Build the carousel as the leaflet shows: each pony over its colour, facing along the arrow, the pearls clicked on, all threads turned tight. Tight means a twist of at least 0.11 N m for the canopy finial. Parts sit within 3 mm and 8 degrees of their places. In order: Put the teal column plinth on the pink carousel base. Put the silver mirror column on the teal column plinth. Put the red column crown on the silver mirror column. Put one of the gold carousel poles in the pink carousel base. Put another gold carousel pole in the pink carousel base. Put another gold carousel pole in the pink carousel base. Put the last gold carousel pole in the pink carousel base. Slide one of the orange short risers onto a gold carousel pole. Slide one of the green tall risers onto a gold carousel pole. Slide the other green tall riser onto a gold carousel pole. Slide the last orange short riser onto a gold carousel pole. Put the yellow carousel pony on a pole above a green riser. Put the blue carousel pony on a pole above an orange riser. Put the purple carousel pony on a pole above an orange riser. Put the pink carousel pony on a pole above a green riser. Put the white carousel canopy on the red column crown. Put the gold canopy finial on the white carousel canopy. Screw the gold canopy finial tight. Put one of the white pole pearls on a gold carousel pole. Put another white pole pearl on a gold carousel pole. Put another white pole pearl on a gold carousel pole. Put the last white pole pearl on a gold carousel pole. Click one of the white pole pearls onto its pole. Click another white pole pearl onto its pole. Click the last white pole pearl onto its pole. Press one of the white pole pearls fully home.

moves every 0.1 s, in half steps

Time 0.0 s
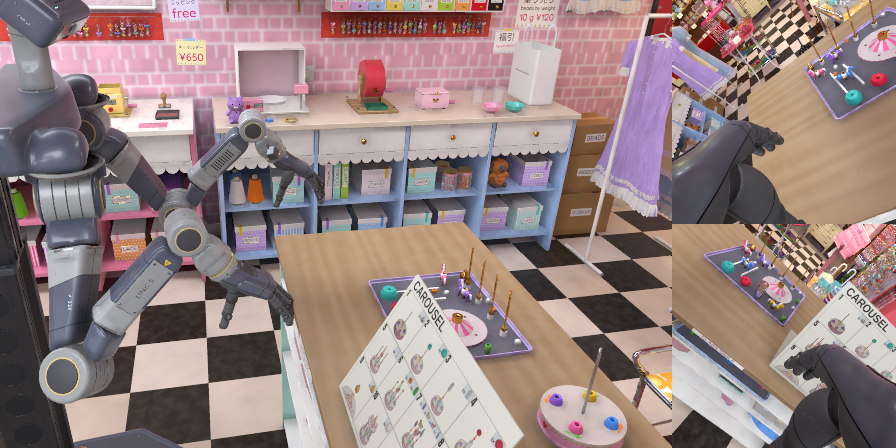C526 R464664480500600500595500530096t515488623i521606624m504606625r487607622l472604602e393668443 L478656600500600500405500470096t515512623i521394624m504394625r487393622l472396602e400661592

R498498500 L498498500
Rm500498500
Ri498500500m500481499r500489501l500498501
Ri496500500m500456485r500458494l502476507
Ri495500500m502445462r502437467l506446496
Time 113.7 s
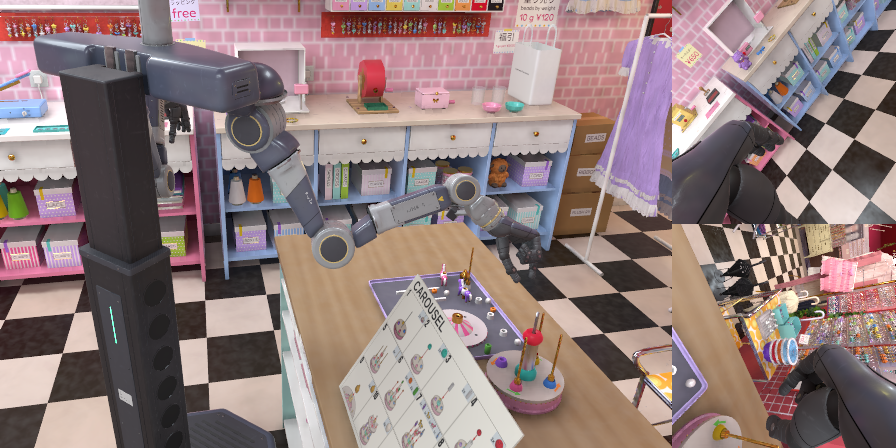C526 R605663527521584450593499537013t515527624i515567625m506543574r490540566l478538559e500648527 L381641686500600500484500401096t515512623i521394624m504394625r487393622l472396602e377655624

R488496568532518512500
R486498569532518512500
R486500569532518510500
R486500569531518508500
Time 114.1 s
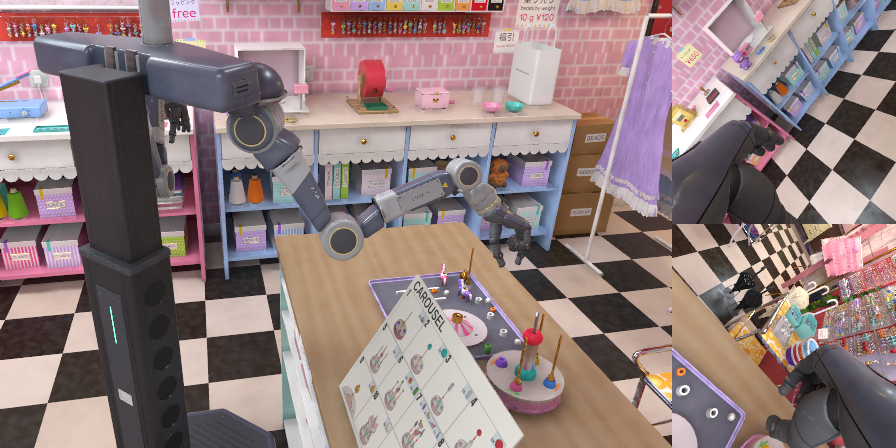C526 R602664543508595470597499523013t515527624i515567625m506543574r490540566l478538559e504646533 L381641686500600500484500401096t515512623i521394624m504394625r487393622l472396602e377655624

R485500567531518508500
R485502567533516505500
R486506569533516503500e498502516
R483508567533518503500
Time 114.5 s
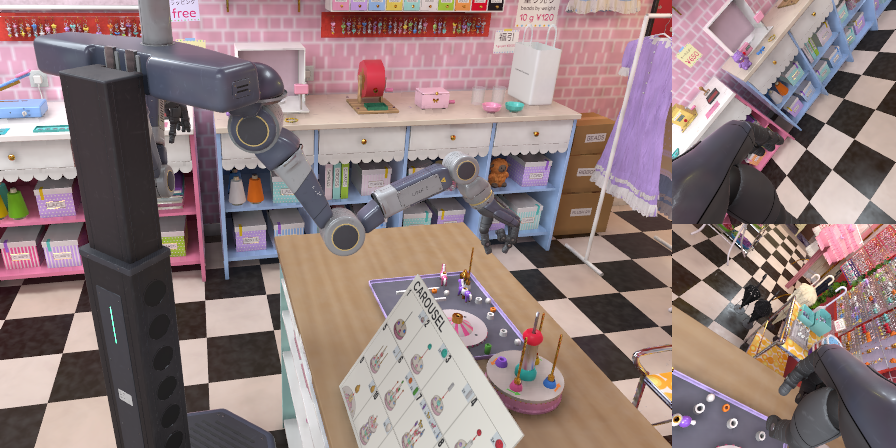C526 R599665560501600493600499510013t515527624i515567625m506543574r490540566l478538559e505646537 L381641686500600500484500401096t515512623i521394624m504394625r487393622l472396602e377655624

R483510567533518503500
R484512569535518501500
R483514567534518499500
R483520565532518499500
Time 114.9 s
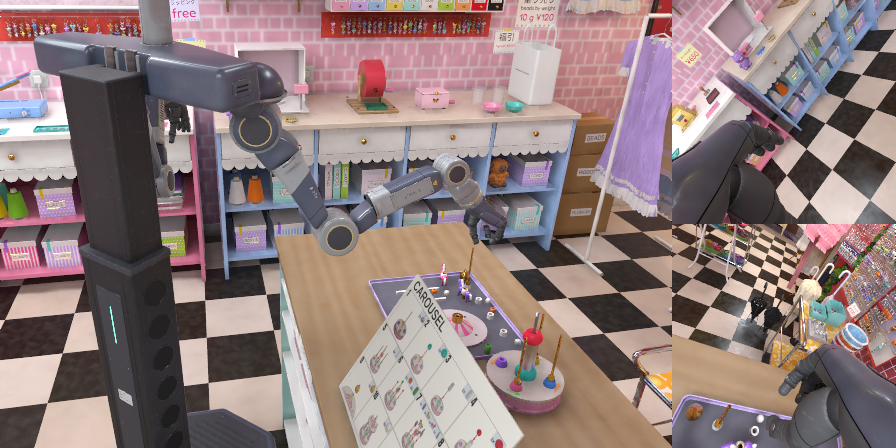C526 R596669576501598519600500495013t515527624i515567625m506543574r490540566l478538559e501649542 L381641686500600500484500401096t515512623i521394624m504394625r487393622l472396602e377655624

R484536561530516498500
R486554555526514496500
R490574532516508498500
R495586509506502499500
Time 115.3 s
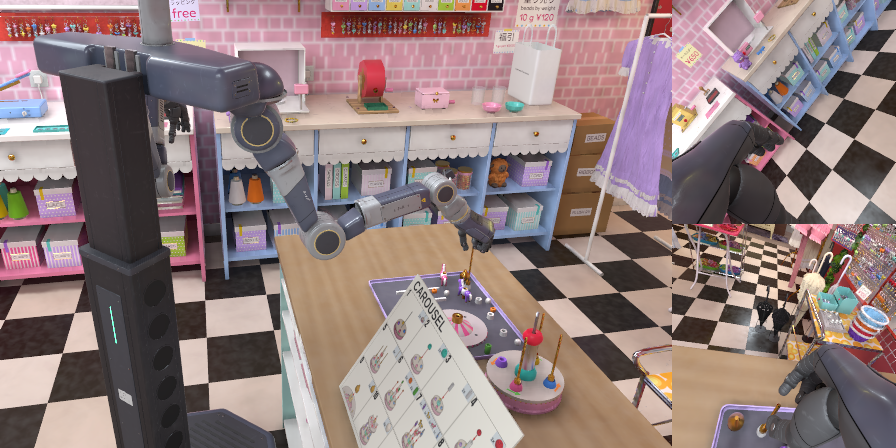C526 R593683586504594534599500487013t515527624i515567625m506543574r490540566l478538559e494653545 L381641686500600499484500401096t515512623i521394624m504394625r487393622l472396602e377655624

R498584498
R498572498
R498558498
R498544498
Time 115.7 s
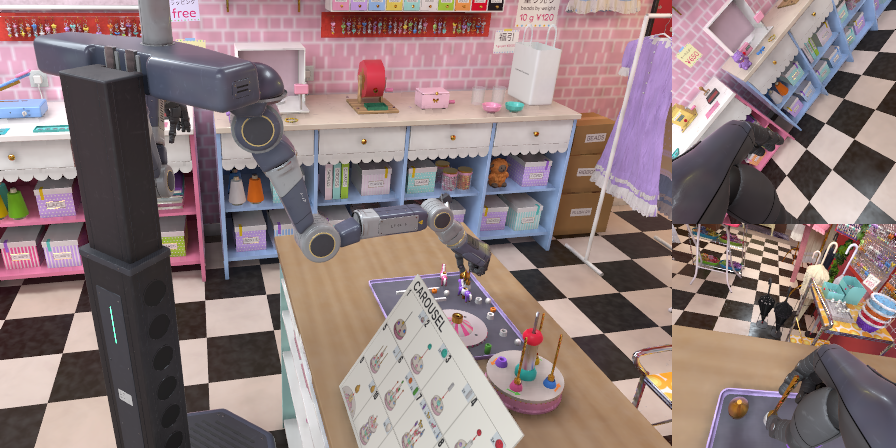C526 R593698586504594534599500487013t515527624i515567625m506543574r490540566l478538559e491654545 L381641686500600500484500401096t515512623i521394624m504394625r487393622l472396602e377655624

R498524498
hold
hold
R498510498
